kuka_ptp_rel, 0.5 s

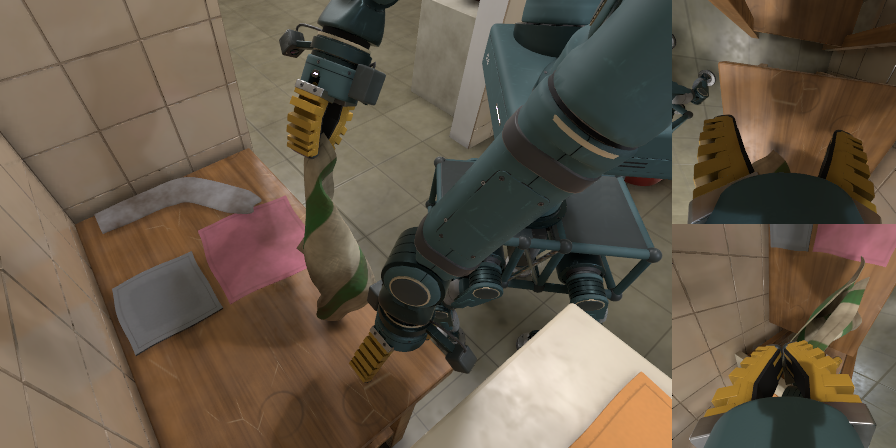R joints -64 63 -18 78 20 23 67, 466 389 929, 28 50 -82, -40 -71 -57, 0. L joints 65 40 14 114 102 -20 -29, 338 520 675, 6 7 -100, 72 69 9, 79. Torso joints 19. Camera 367 764 1231, 12 -64 -76, -99 -16 -3

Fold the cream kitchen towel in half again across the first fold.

R: PTP_REL {A1 -0.15, A2 0.20, A3 -0.58, A4 -1.97, A5 -0.23, A6 2.43, A7 0.61}
R: GRIP(0.0)
L: PTP_REL {A1 -0.04, A2 -0.01, A3 -0.01, A4 0.02, A5 -0.03, A6 -0.01, A7 0.06}
L: GRIP(78.9)
